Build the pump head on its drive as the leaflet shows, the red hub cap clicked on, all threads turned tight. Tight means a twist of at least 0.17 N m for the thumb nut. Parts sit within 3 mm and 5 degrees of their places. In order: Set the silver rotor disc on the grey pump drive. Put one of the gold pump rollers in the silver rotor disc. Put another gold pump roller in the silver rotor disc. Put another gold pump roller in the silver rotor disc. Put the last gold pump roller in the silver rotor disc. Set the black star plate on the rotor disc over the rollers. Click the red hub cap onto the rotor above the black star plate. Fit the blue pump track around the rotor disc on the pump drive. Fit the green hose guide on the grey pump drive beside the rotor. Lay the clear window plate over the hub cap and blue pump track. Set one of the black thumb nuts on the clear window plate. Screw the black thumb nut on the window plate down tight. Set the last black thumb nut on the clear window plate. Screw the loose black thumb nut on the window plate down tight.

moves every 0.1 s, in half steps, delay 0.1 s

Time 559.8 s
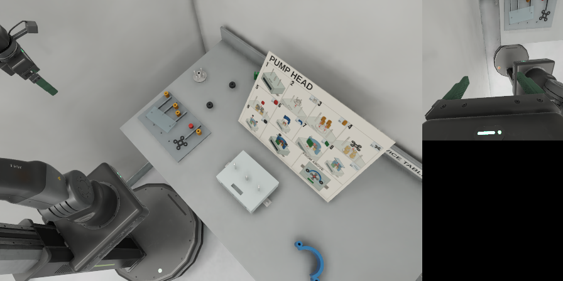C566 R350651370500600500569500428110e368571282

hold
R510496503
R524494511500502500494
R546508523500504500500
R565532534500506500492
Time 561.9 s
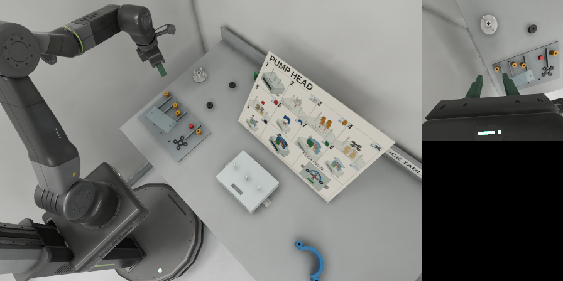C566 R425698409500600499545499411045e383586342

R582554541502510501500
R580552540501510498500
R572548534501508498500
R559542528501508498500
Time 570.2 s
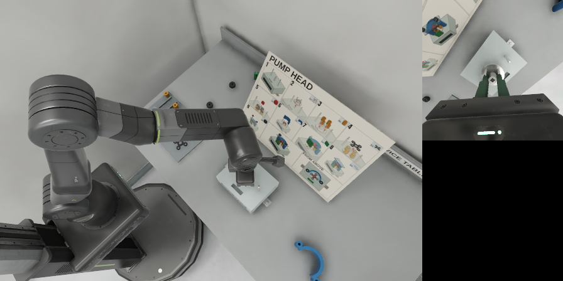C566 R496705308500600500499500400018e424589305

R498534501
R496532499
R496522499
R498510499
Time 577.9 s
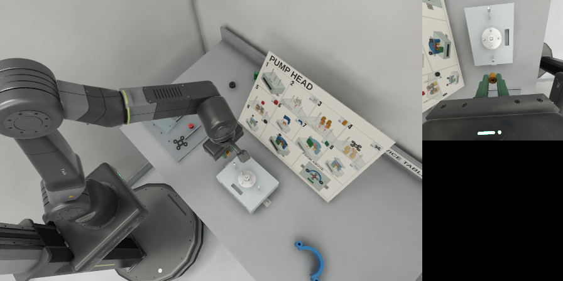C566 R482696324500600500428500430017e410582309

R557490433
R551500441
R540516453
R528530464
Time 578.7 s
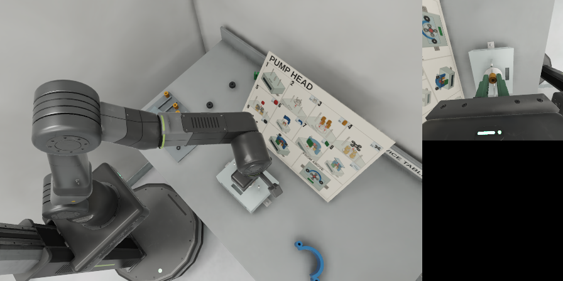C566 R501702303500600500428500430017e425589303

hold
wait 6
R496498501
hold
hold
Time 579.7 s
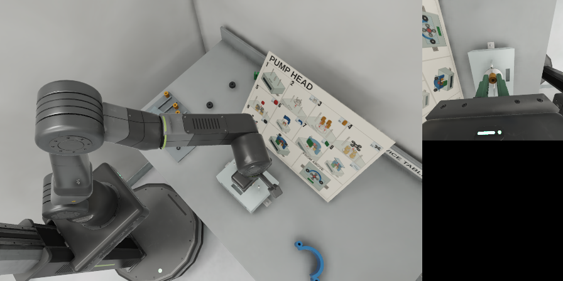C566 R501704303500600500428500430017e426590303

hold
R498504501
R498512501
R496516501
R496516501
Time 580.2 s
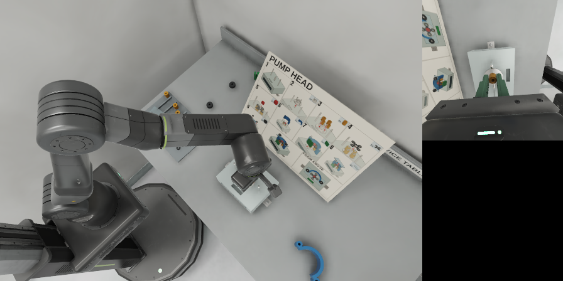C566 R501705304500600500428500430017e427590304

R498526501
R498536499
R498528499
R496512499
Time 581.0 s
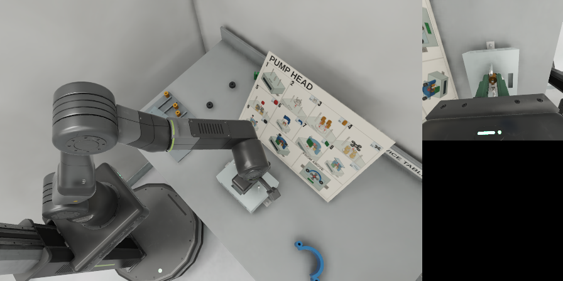C566 R500713304500600500428500430017e431593304

R498498501500500500508
hold
hold
hold
hold
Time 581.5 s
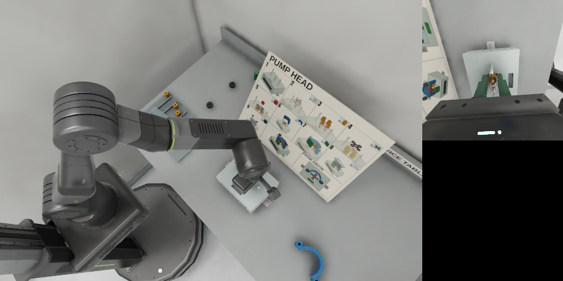C566 R500713304500600500428500430025e431593305

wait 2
R496472501
R493444504
R481426518
R467426537
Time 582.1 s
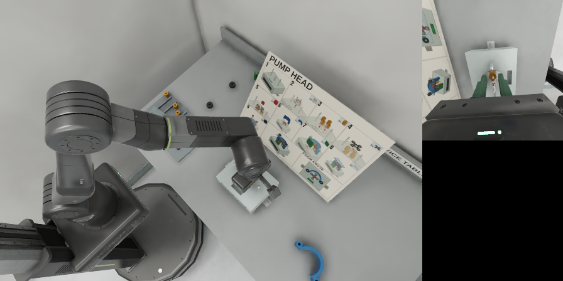C566 R500708304500600500428500430025e427591304

R449446559
R437470574500500500503
R431492579
R431508581
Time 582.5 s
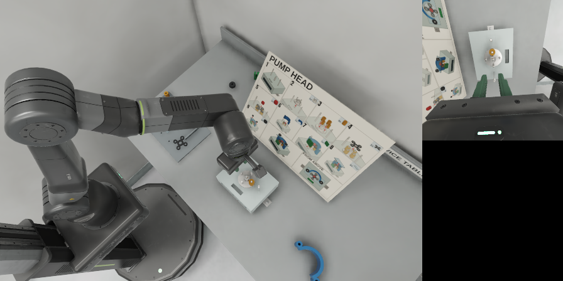C566 R490696316500600499428500430025e415584307

R429516580
R431518581
R431520579
R431520579
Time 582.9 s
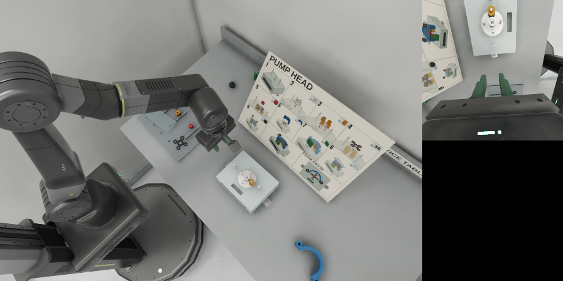C566 R475699333500600499428500430028e407581313

R431520579
R431520579502500501503
R431518579
R431518579
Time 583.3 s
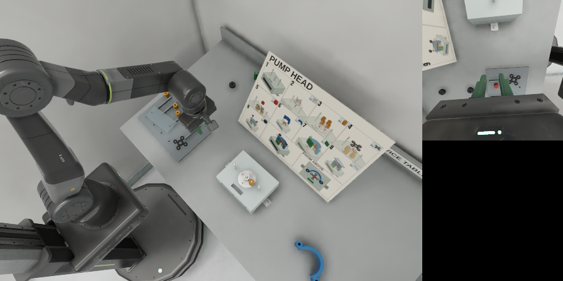C566 R461704351500600499428500430028e401581321

R431520579
R431520579
R431520579
R431520579
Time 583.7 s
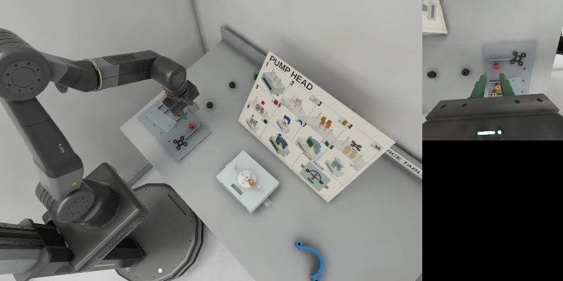C566 R447708366500600499428500430031e395582329

R431520579
R431520579502500501503
R435518574
R440518569
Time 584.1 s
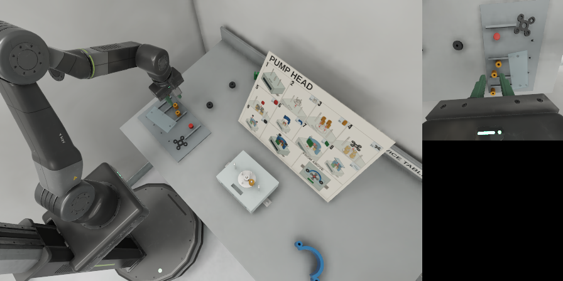C566 R432713384500600499428500430031e390586340

R451516557
R461516543
R474520528
R483522516
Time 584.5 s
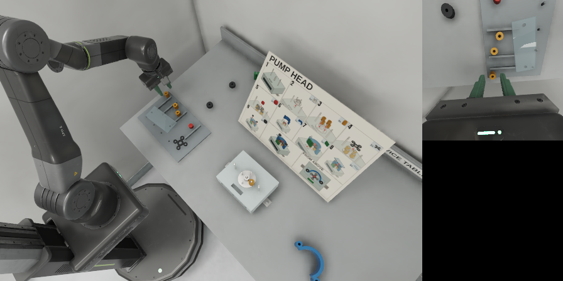C566 R420717399500600500428500430034e385589348

R492516506
R498508501
hold
hold
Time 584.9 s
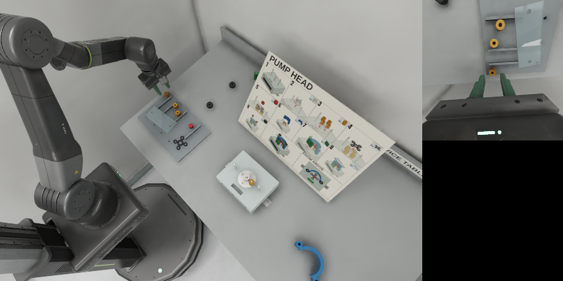C566 R417721402500600500428500430034e385592351

hold
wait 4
R502500494
hold
hold
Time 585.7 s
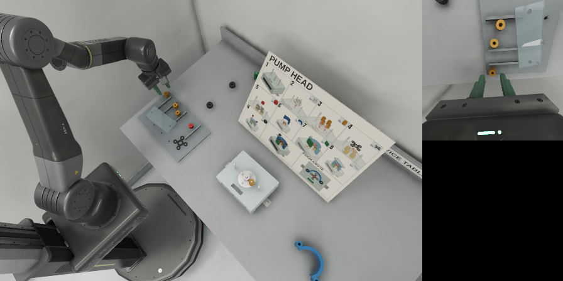C566 R417721402500600500428500430034e385592351

hold
R501512498
R501526496
R501532496
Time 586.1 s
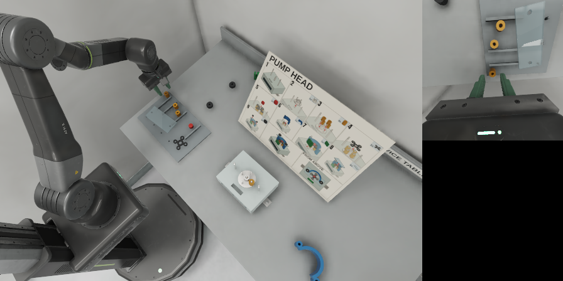C566 R418722402500600500428500430034e385592352

R501528498
R501516498
hold
hold
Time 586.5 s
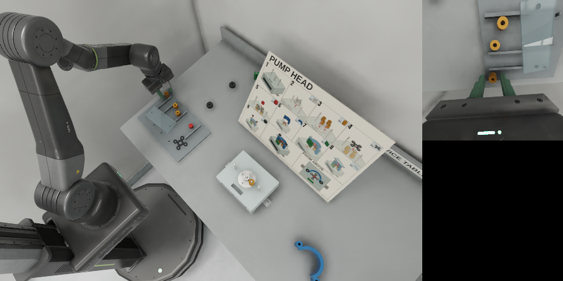C566 R418728402500600500428500430034e386595356

R499498498500500500466
R499498498
hold
hold
hold
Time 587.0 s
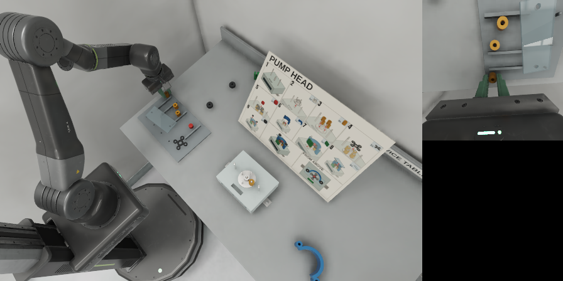C566 R418728402500600500428500430017e386595356

hold
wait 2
R502476494
R508456488
R523454467
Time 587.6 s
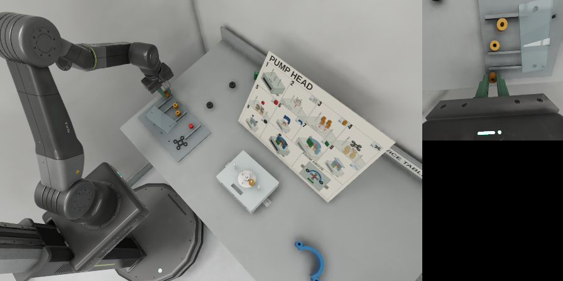C566 R418725401500600500428500430017e386594354

R541462447
R558466431
R564470422
R566472418
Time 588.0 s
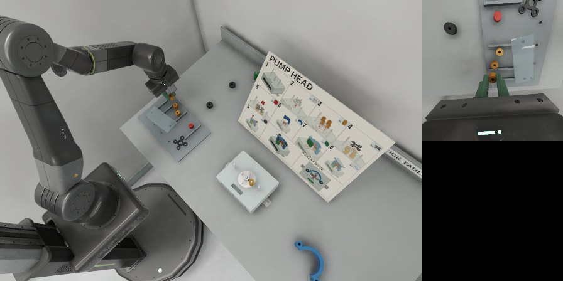C566 R428717389500600500428500430017e389588344

R566470418
R566470416
R566472416
R566472418
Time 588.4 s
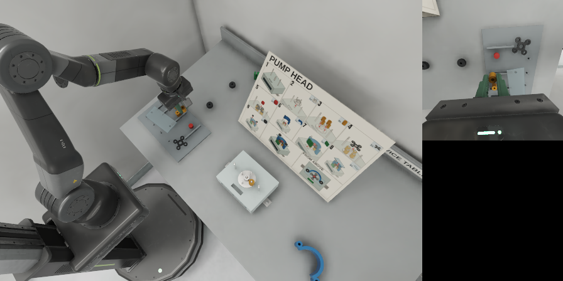C566 R443711372500600501428500430017e395584333

R566470418
R566470418
R566472418
R565472420
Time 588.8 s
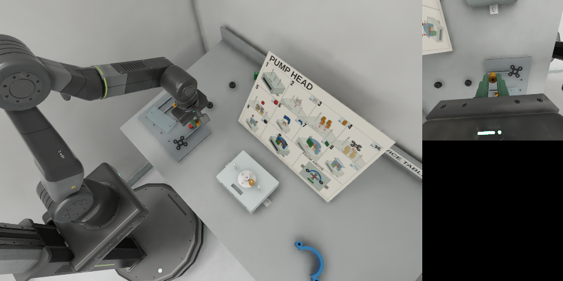C566 R456706356500600501428500430017e399581323

R565470420
R564470418
R565470420
R565472420
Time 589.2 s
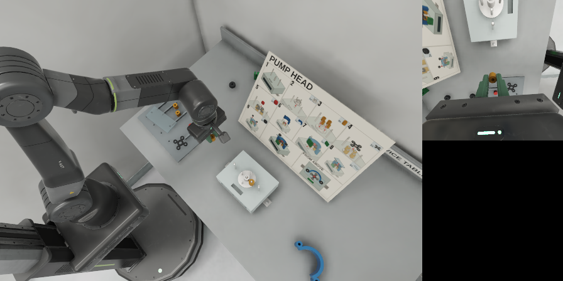C566 R472699336500600501428500430017e404580314

R565474420
R560482425
R553494434
R541510447
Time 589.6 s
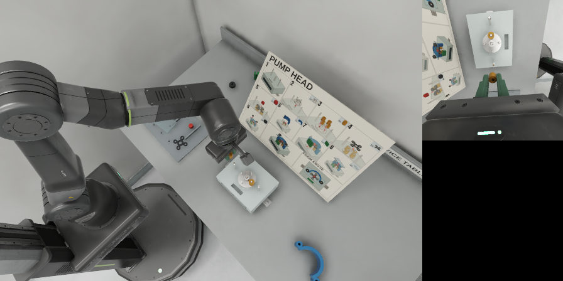C566 R486694320500600500428500430017e410582308

R532526459
R519540474
R509544488
R501530496
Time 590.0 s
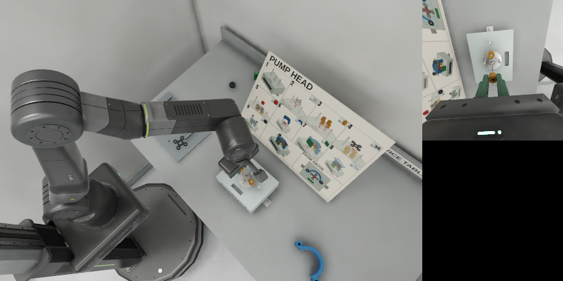C566 R492700312500600500428500430017e418585306

R498512499
hold
R496500499
hold
hold
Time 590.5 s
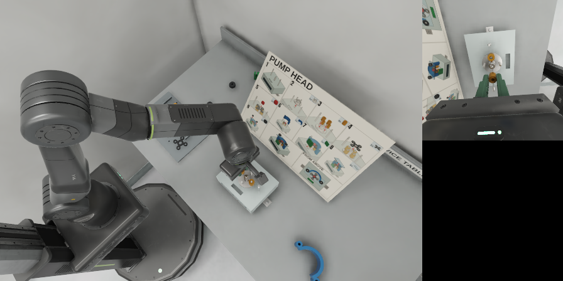C566 R493704311500600500428500430017e421587306

hold
hold
hold
R495498503
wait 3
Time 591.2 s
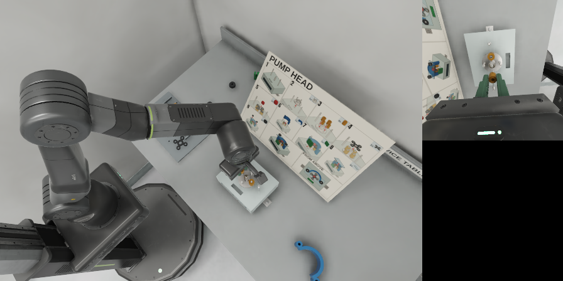C566 R493704312500600500428500430017e421587307

R498504499
R499512498
R499516498
R498516499
R496526501
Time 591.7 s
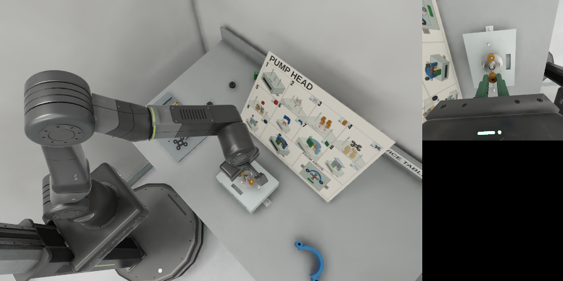C566 R493707311500600500428500430017e422588307

R496536501
R498528499
R498512499
hold
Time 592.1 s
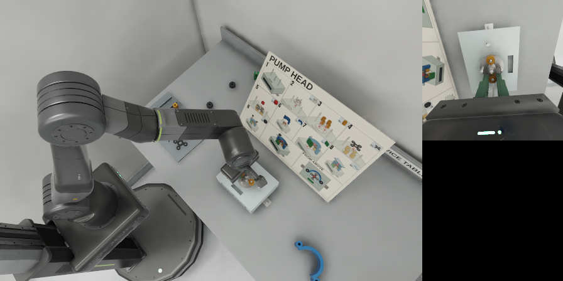C566 R493713312500600500428500430017e426590308

hold
hold
R498498499500500500510
R498498499500500500508
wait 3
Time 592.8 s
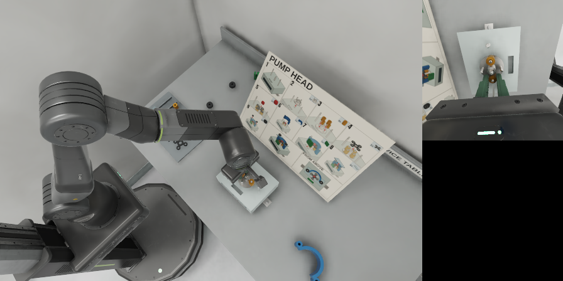C566 R493714312500600500428500430023e426591308

hold
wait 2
R498470501
R496442501
R487430509
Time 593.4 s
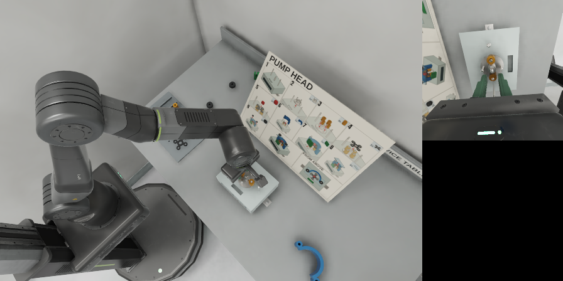C566 R493710312500600500428500430025e425590308

R478438521
R459464543
R440492562500500500503
R428512576
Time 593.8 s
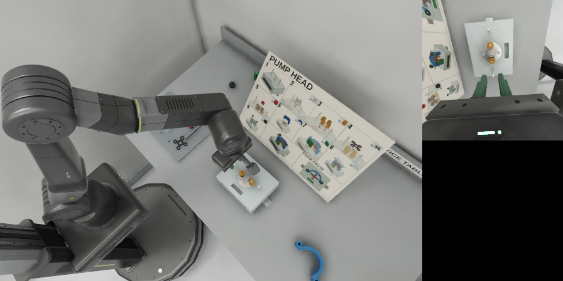C566 R486700318500600500428500430025e415584307

R425520579500500500504
R425524579
R425524579
R425524579
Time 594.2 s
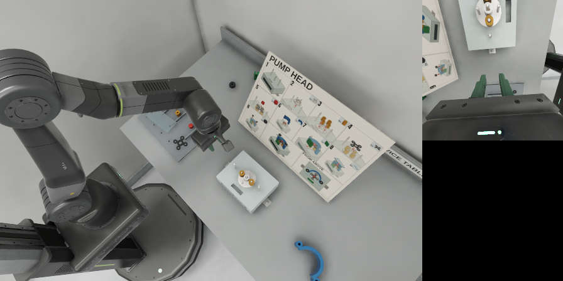C566 R471704336500600500428500430029e407582314

R425524579
R425524577502500501503
R427522578
R427522580
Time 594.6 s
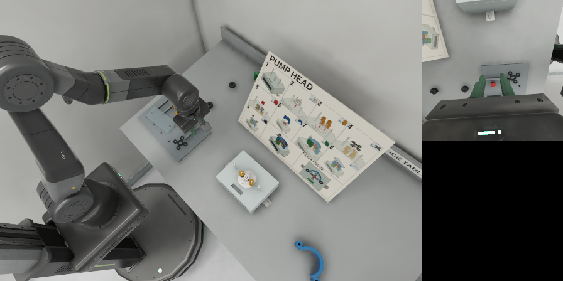C566 R456709351500600500428500430032e401582322

R427524578
R431522572
R437520566
R448518554
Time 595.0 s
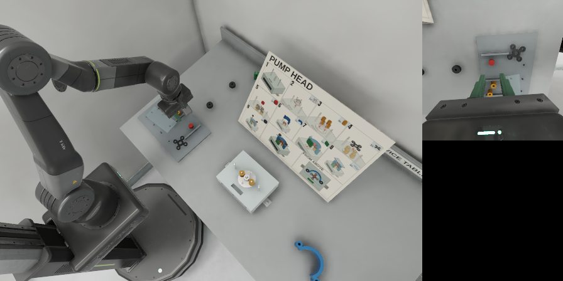C566 R439715370500600500428500430032e395583332

R460516539
R475520524
R486524513
R495518505
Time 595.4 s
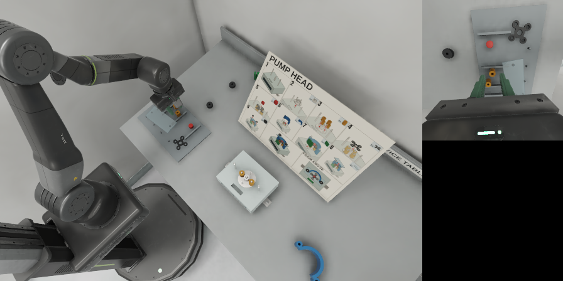C566 R432719377500600500428500430032e392586338

R498508499
R501502498500500500500
hold
hold
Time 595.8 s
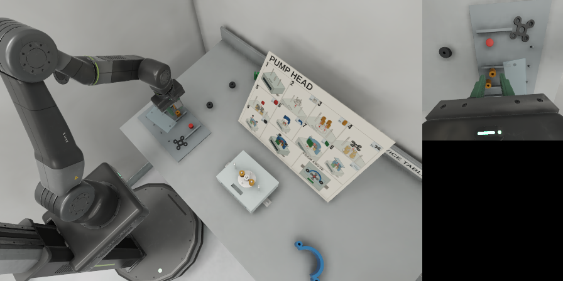C566 R431721378500600500428500430032e393587341

hold
R499498498
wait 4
R501500496
hold
hold
hold
R501512498
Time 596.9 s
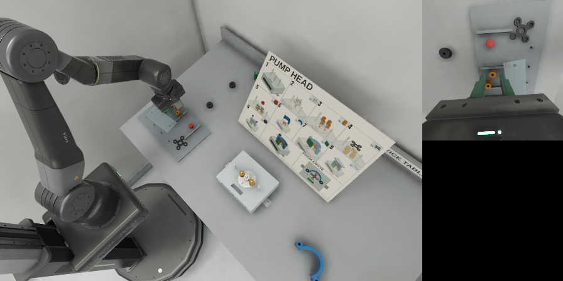C566 R432721378500600500428500430032e393587341

R501526498
R501530498
R499528498
R499516498
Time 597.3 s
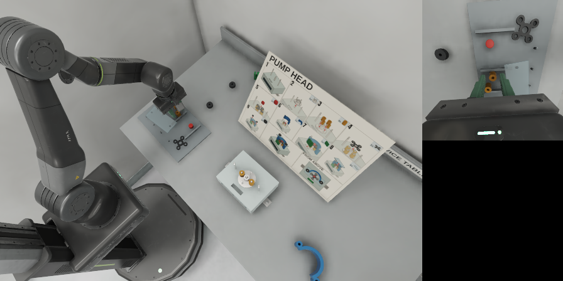C566 R432726378500600500428500430032e395590344

hold
hold
R499498498500500500468
hold
hold
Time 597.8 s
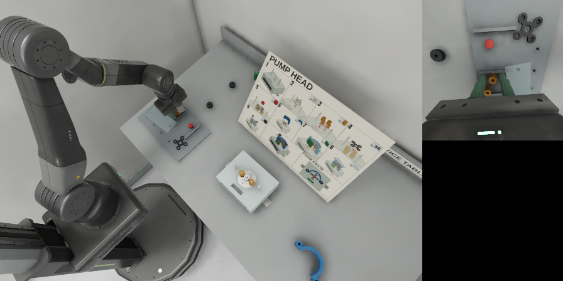C566 R432728378500600500428500430032e396591345

hold
hold
hold
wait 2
R503476495
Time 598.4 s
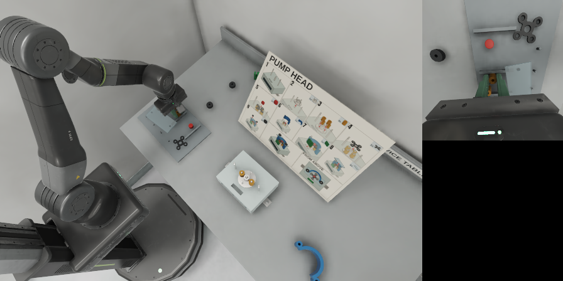C566 R432728378500600500428500430017e396591345

R509456490500498500500
R524452473500486500500
R541460457500472500500
R554468446500466500500
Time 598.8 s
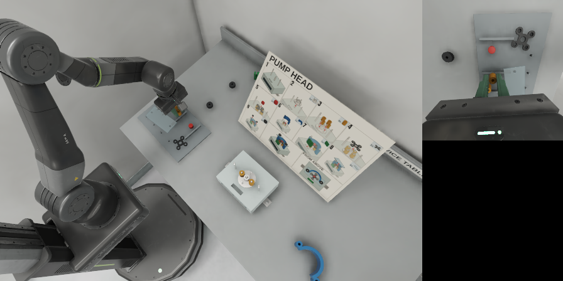C566 R436720374500600500434500425017e395587339

R557472443500464500500
R557472443500462500500
R557472443498462499500
R557472443499462498500
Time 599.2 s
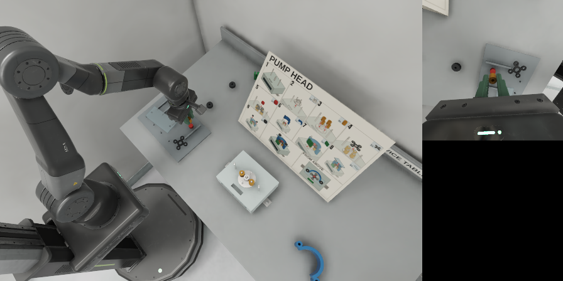C566 R448714362499600500457500410017e399584330

R557472441500462500500
R557472441500462500500
R557472443500462500500
R555472442499462498500
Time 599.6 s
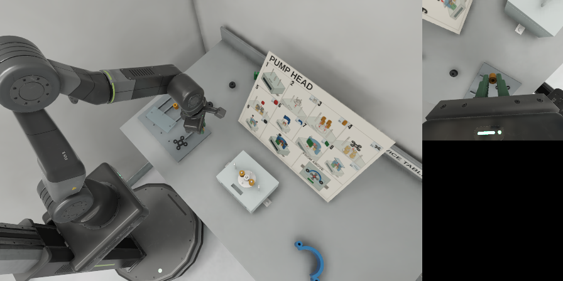C566 R461708350499600500484500401017e403583323

R557472443499464498500
R557472443500464500500
R557474443500462500500
R557474443498462499500
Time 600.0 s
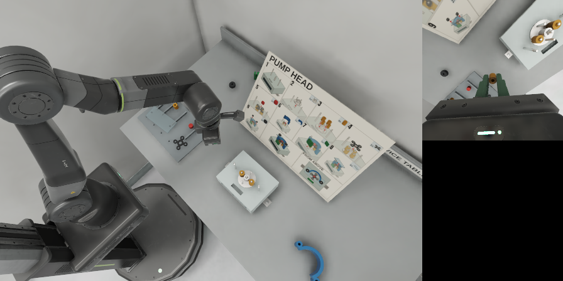C566 R474702337500600501512501401017e407582316

R557472443498462499500
R557472443500462500500
R555474442501462498500
R554482444501464498500
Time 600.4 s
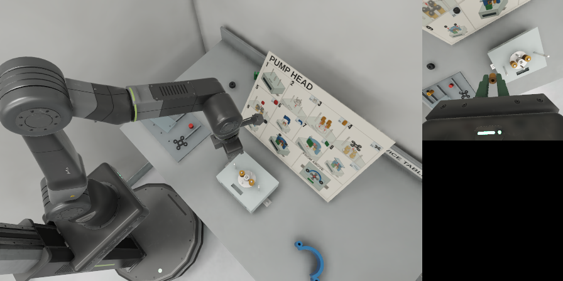C566 R487697325500600500540500408017e413583311

R554490446500466500500
R546506452498468499500
R535522464498472499500
R521536477501476498500
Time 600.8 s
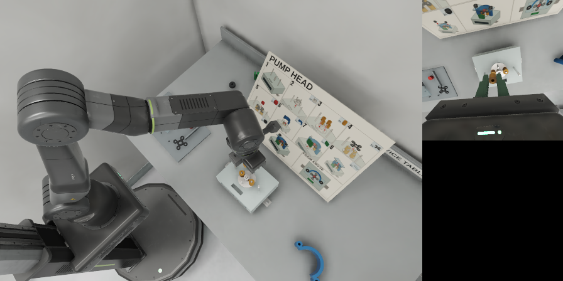C566 R498696314500600500562500421017e420586307

R509544488501482498500
R501532496500490500500
R500512500
R498502499
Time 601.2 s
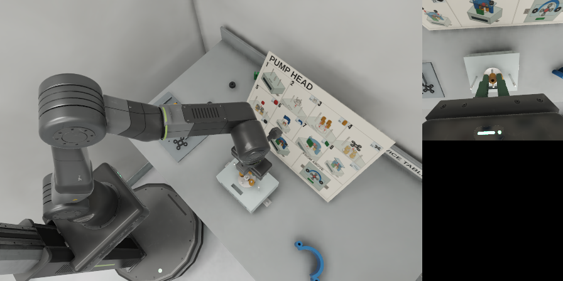C566 R501704311500600500570500429017e426590307

hold
hold
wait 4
R496496501
R493496502
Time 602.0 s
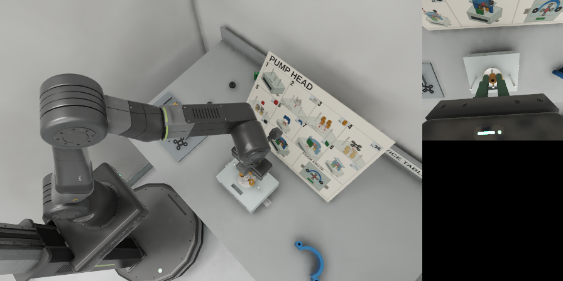C566 R501704311499600500570501429017e426591307

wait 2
R498498499
R498500499
R498506499
R499512502
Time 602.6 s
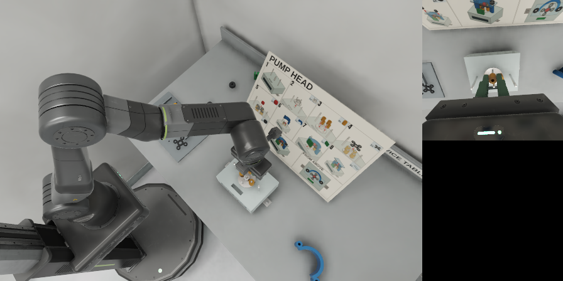C566 R500704312499600500570501429017e426590307

R499514502
R498516501
R496526499
R496536499
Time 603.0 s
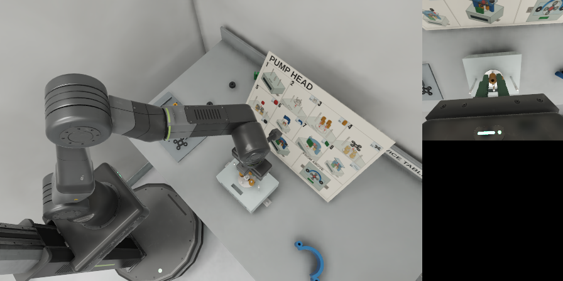C566 R501707312499600500570501429017e428592308

R498528499
R498512499
hold
hold
